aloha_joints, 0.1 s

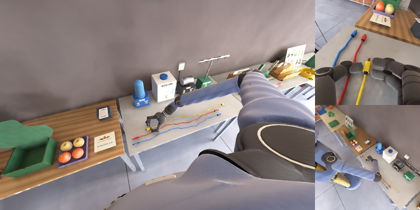R joints 65 57 -110 102 -19 21 118, 594 -164 32, -3 80 -60, 98 13 13, 19, tips 0 -22 158, 15 20 159, -15 20 159. Torso joints 877. Base. Head -24 49. Camera 126 -38 890, 60 -26 -76, -41 -91 0
[1.128, 0.999, -1.920, 1.789, -0.333, 0.370, 2.067, 0.13, 0.000, -0.022, 0.158, 0.015, 0.020, 0.159, -0.015, 0.020, 0.159, 0.877, 0.000, 0.000, 0.000, -0.418, 0.856]

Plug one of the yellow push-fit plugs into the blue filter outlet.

[1.116, 0.987, -1.918, 1.778, -0.327, 0.364, 2.064, 0.15, 0.000, -0.023, 0.159, 0.015, 0.022, 0.160, -0.015, 0.022, 0.160, 0.877, 0.000, 0.000, 0.000, -0.417, 0.856]
